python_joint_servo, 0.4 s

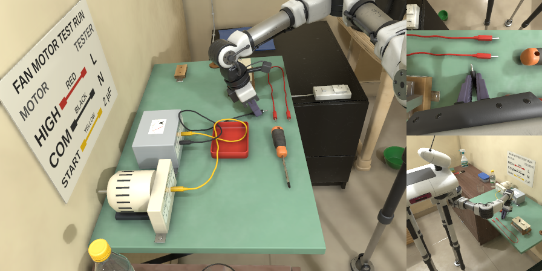R joints 77 100 -99 112 -77 100 -165, 582 -199 875, -37 -12 -92, -31 95 1, 11. Torso joints 613. Base. Camera 573 607 1485, 17 -74 -65, -99 -13 -11
arm.servo_j([1.352, 1.750, -1.725, 1.962, -1.350, 1.746, -2.874])
arm.gripper.move(0.011)
torso.move(0.613)
base.move(0.000, 0.000, 0.000)

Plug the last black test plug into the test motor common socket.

arm.servo_j([1.357, 1.772, -1.693, 1.963, -1.314, 1.768, -2.878])
arm.gripper.move(0.000)
